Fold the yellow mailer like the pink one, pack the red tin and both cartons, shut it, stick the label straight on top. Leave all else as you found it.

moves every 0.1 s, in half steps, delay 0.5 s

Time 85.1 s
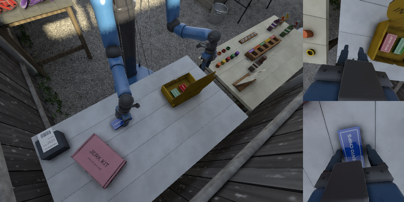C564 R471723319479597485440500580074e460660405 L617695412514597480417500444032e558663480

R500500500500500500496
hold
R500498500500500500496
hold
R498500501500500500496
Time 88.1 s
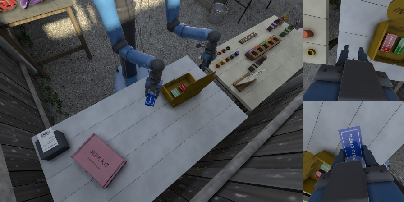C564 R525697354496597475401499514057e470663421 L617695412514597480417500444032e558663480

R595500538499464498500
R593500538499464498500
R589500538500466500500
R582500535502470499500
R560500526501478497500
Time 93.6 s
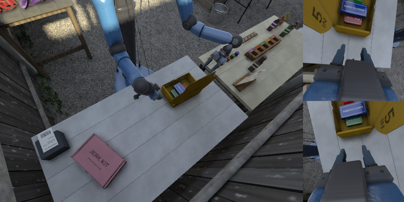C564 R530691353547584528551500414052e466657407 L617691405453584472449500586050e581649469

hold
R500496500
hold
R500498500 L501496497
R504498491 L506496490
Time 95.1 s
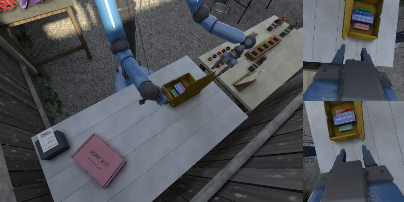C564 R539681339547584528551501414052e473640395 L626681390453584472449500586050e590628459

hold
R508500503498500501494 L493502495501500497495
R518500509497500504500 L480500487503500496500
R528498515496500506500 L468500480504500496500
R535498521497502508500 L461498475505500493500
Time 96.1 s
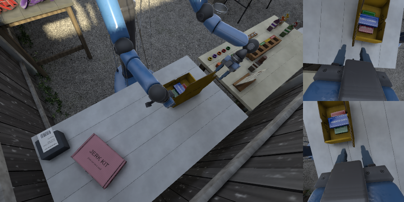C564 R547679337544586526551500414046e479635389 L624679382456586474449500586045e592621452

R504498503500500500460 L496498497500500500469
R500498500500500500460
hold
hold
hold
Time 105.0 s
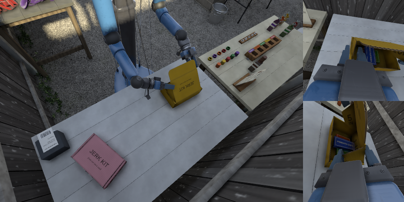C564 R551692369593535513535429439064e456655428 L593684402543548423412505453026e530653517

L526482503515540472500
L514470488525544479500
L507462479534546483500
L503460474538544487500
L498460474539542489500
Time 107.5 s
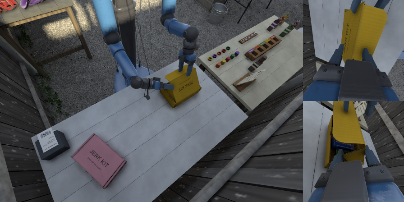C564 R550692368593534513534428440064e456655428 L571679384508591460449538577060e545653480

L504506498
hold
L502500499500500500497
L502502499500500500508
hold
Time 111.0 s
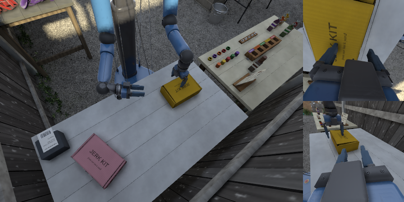C564 R503682352599513501504482402032e449655428 L566706388500600500447500585094e547649466

R428482476554522487500 L513450494503486501460
R425482479552522487500 L525432487502470499460
R423482480552522487500 L538438483502456499500
R424484478552522487500 L549454478500444500500
R423486476555522488500 L554462473499438498460
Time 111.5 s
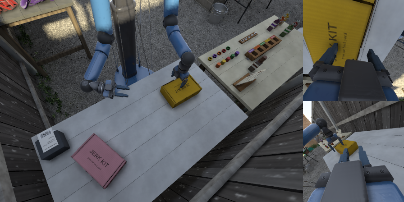C564 R481677345599504484484534407032e447655429 L567704388499600502447497585094e548648464

R420486475555522488500 L552464474501438497468
R416484475552522487500 L551464477502440499500
R412482477552522487500 L549466478501440497500
R408482477554522487500 L549464478501438497500
R405482476552522487500 L549464478499438498500
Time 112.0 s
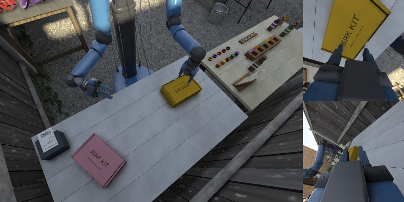C564 R462672340594505468475573436032e444655428 L576690383498600502419497558057e552644458

R408484477547520487500 L550464475499440498500
R416486479542516490500 L553464476501440497500
R437488485530512494500 L551462477501440497500
R460492491518508496500 L547466479500444500500
R482496496 L537474484500460500500
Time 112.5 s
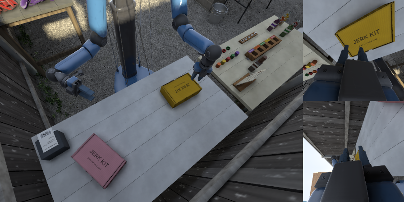C564 R437668333587514453477596486032e438653424 L590680377498600502400498503032e560637449

L524482490499476498500
L511492495499488498500
hold
hold
hold
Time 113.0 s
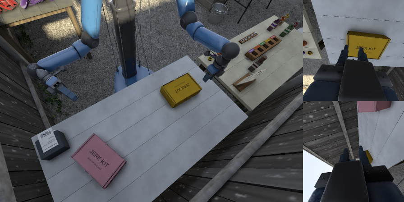C564 R420665329582523448484597518032e428650417 L604671370498600502413499450032e569627440

hold
hold
B499496499
B497488498
B495479498
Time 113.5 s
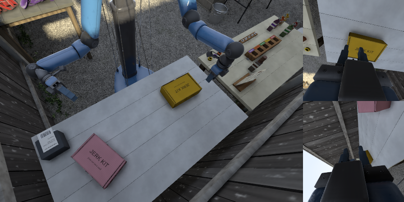C564 R420665329582523448484597517032e427650416 L606669369499600501418500443032e571624438

B493472497
B491466496
B489461495
B489458495
B489456494
B489456494
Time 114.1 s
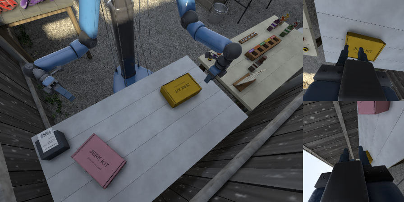C564 R416664328582523448483597517032e423650415 L602670367498600501417499444032e566624436

B488457495
B489459495
B490463495
B492468496
B494474497
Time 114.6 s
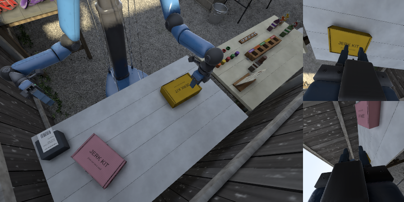C564 R387665321581523446484597518032e395650407 L575669356499600501416500446032e538624425

B496482498
B497490498
hold
hold
hold
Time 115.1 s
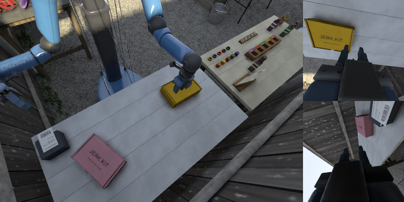C564 R365665316580523445485597518032e377650403 L553669348499600502415500447032e521624419

hold
hold
R497502499
hold
hold
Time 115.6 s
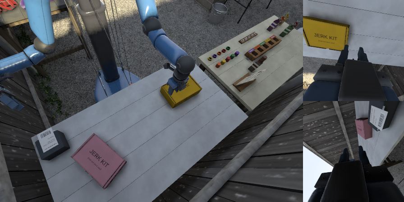C564 R359665315580523444485597518032e372650402 L548669346499600502415500447032e516624417

hold
hold
R500506500e500506500 L500506500e500506500
R500520500e500520500 L500518500e500520500
R500534500e500534500 L498534501e500534500
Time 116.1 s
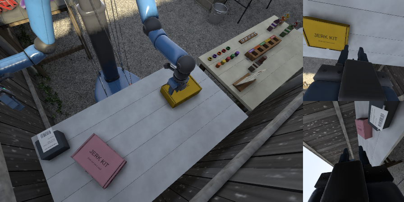C564 R359665315580523444485597518032e372650402 L547669346499600502415500447032e516624417

R500546500e500540500 L500546500e500542500
R500550500e500542500 L500552500e498544501
R500546500e500540500 L500548500e500542500
R500540500e500540500 L500540500e500540500
R498538501e500540500 L500536500e500540500
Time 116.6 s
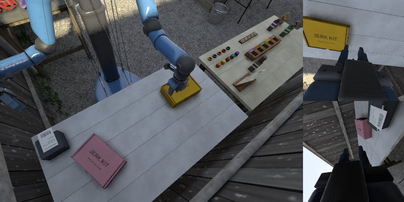C564 R360668315580523444485597518032e372654402 L548672346499600501415500447032e516628417

R498538501e500540500 L500538500e500540500
R500536500e500540500 L500538500e500540500
R500534500e500540500 L500534500e500540500
R500524500e500538500 L500524500e501536497
R500510500
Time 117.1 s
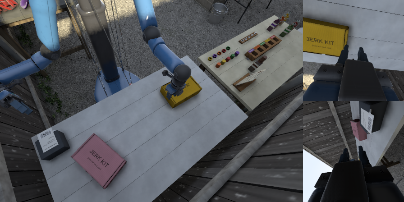C564 R360680315580523444485597518032e372663402 L548684346499600502415500447032e516638417

hold
hold
hold
hold
R507502501
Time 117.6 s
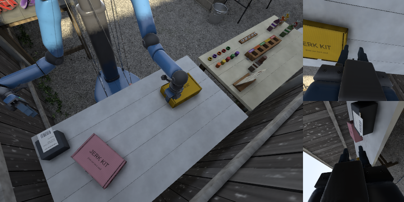C564 R360689315580523444485597518032e372674402 L548694346499600501415500447032e516649417

R514502502
hold
hold
hold
hold
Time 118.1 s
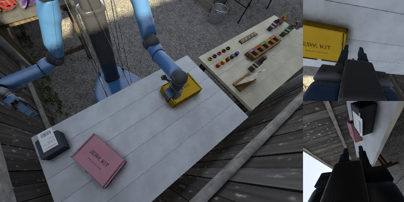C564 R360690315580523444485597518032e372675402 L548694346499600501415500447032e516649417

R503510492503502501497
R507520483503504501500
R513528476500506500500
R513536469498508501500
R514540466500508500500
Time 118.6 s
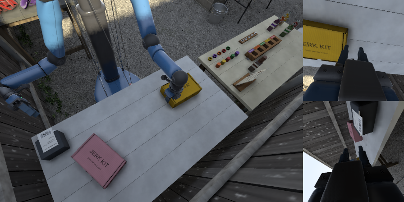C564 R361690315580523444485597518032e373675402 L548694346499600501415500447032e516649417

R516538465500506500500
R517530467500504500500
R516520470500504500500
R517512471
R518506473
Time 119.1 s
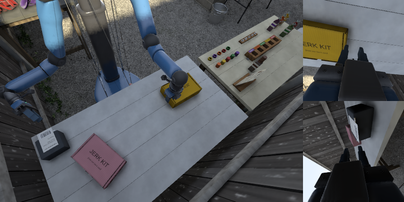C564 R364697309577523440485597519029e374675401 L548694346499600501415500447032e516649417

R517504476
R513502480
R508500489
R503500496
hold
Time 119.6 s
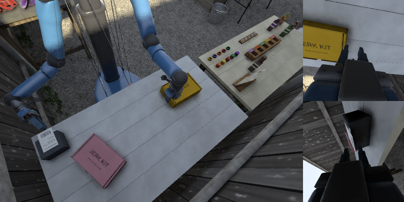C564 R369704300575523438486597520029e374674398 L548694346499600501415500447032e516649417

R498498501500500500471
hold
hold
hold
hold
hold
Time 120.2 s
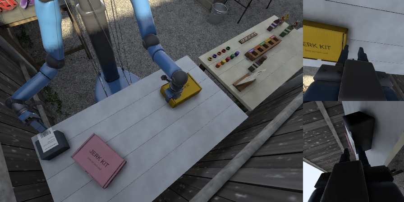C564 R371704296575523438486597520029e374673395 L548694346499600501415500447032e516649417

hold
R498492505
R496478509
R488464517
R487454522
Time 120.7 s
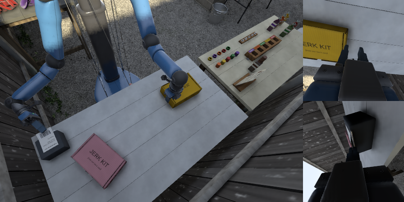C564 R371704296575523438487597519000e374673395 L548694346499600501415500447032e516649417

R493450530
R503450532
R541466529500500500500
R578484526
R597494523
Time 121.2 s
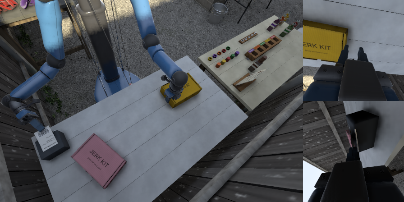C564 R370699298575523438486597520000e375674397 L548694346499600502415500447032e516649417

R600498521
R602498521499502498500
R600498521
R598500522
R598500522500500500500
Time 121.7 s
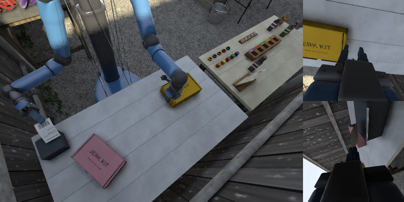C564 R378689306575524438486597520000e382678406 L547694346499600502415500447032e516649417

R598498522
R598498522
R600498521
R600498521499502498500
R600498521
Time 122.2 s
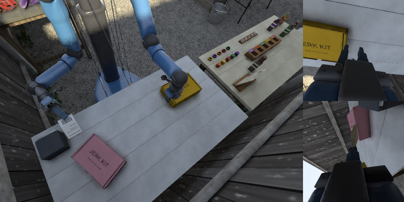C564 R406689311574523437486597520000e394680422 L548694346499600502415500447032e516649417

R598500522
R597498521500500500500
R599500520
R602500521500500500500
R602500521
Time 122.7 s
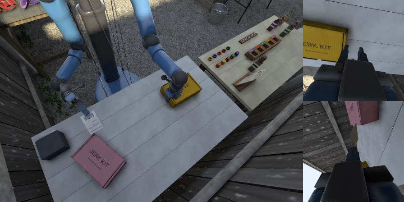C564 R434688317573523436487597520000e396679435 L548694346499600502415500447032e516649417

R599500520500502500500
R601500519
R602498521
R600498521
R600498521
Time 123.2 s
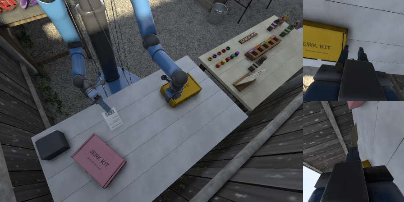C564 R464688324573523436487597520000e390679434 L548694346499600502415500447032e516649417

R600498521
R599498524500502500500
R593500530
R565500550
R535498570
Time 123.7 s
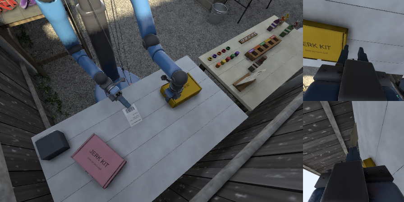C564 R489688329572523435487597520000e393680426 L548694346499600502415500447032e516649417

R511498562
R500498540
R498500519
hold
hold
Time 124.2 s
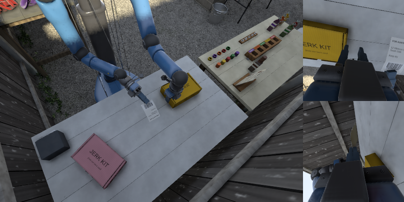C564 R514688338571523434487597520000e404680418 L548694346499600502415500447032e516649417

hold
hold
R498498501 B500505500
B500515500
B499527500
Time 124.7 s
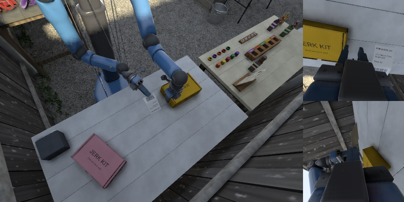C564 R516688348572523434487597520000e401680420 L548694346499600501415500447032e516649417

B499536500
B499544500
B499550500
L501500502 B499554500
B499556500
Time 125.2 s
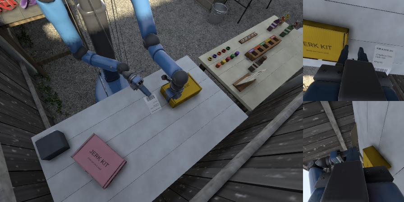C564 R517688348572523434488597521000e404680422 L549694347500600502415501447032e518649418

B498556500
B498553500
B499549500
B499544500
B499536500
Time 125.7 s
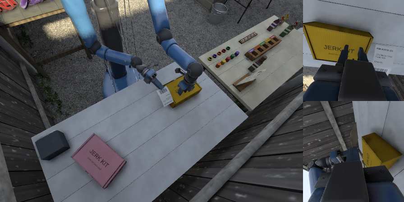C564 R539688362572523434487597520000e425680435 L571694361499600501415500447032e539649432

B500526500
B500516500
B500507500
hold
hold
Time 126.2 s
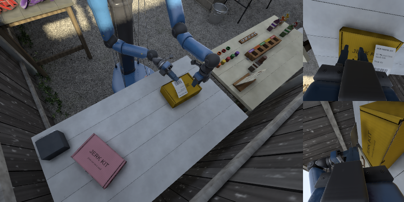C564 R564688378572523434487597520000e449680451 L596694377499600501415500447032e563649447

hold
hold
hold
hold
hold
